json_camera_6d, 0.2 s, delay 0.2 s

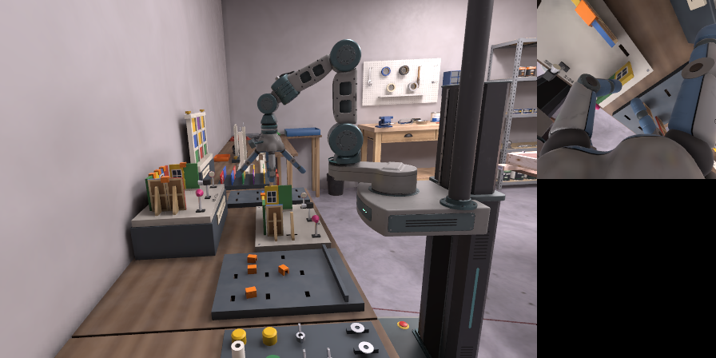R 9 -11 1130, 3 96 27, -11 -27 96, 28, tips 0 -24 157, 121 0 141, 0 23 157, -121 0 141. Base. Camera 402, -5 -97 -24
{"arm": {"position": [0.009, -0.011, 1.130], "rotation": [-0.993, 0.063, -0.100, -0.113, -0.268, 0.957], "gripper": 0.028, "thumb": [0.000, -0.024, 0.157], "index": [0.121, 0.000, 0.141], "middle": [0.000, 0.023, 0.157], "ring": [-0.121, 0.000, 0.141]}, "base": [0.000, 0.000, 0.000]}

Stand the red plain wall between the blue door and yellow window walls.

{"arm": {"position": [0.015, -0.051, 1.191], "rotation": [-0.851, 0.087, -0.518, -0.524, -0.202, 0.828], "gripper": 0.028, "thumb": [0.000, -0.023, 0.157], "index": [0.123, 0.000, 0.139], "middle": [0.000, 0.024, 0.157], "ring": [-0.123, 0.000, 0.138]}, "base": [0.000, 0.000, 0.000]}
